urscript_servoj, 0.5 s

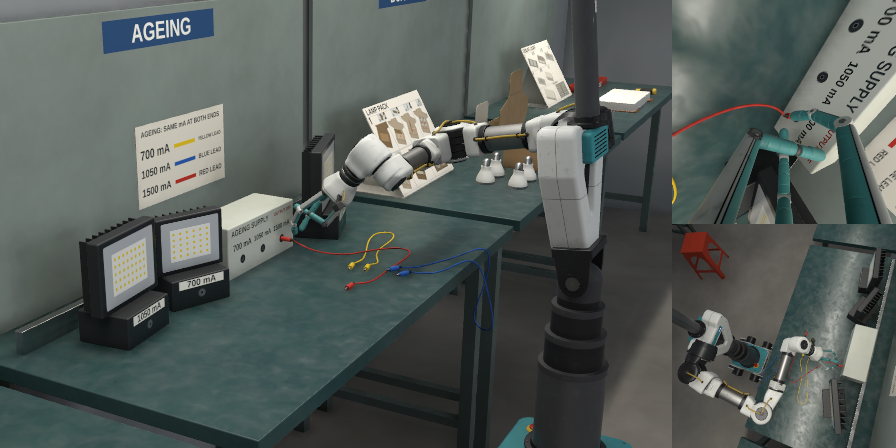R joints 85 13 -91 106 37 -91 92, 685 103 67, 64 1 -77, 77 1 64, 46, tips 0 53 154, 15 9 199, -16 9 200. Torso joints 255. Base. Camera -498 2071 811, 46 -84 -30, -87 -49 1
servoj([1.4774, 0.2284, -1.5899, 1.8438, 0.6517, -1.5847, 1.6022])
rq_move(187)
set_thumb([0.000, 0.053, 0.154])
set_index([0.015, 0.009, 0.199])
set_middle([-0.016, 0.009, 0.200])
set_torso([0.255])
set_base([0.000, 0.000, 0.0000])

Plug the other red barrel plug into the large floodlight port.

servoj([1.4899, 0.4994, -1.5586, 2.1061, 0.7081, -1.3816, 1.3091])
set_thumb([0.000, 0.053, 0.155])
set_index([0.016, 0.009, 0.199])
set_middle([-0.016, 0.009, 0.199])
